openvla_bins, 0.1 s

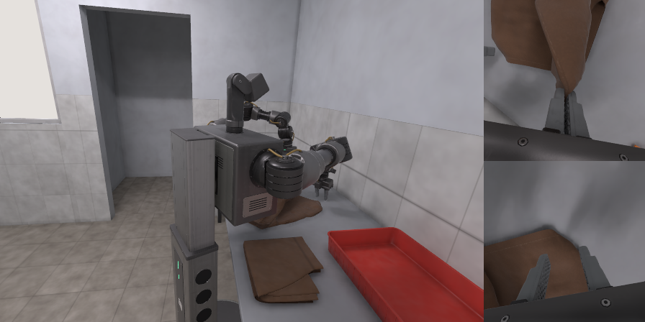R 446 198 1286, 15 88 45, 66 25 -71, 40. L 289 30 1403, 15 96 24, -65 -9 76, 4. Base. Camera 638, 4 -95 -30

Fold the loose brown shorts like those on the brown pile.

124 135 124 126 127 130 87 128 128 128 128 128 128 6 128 128 128
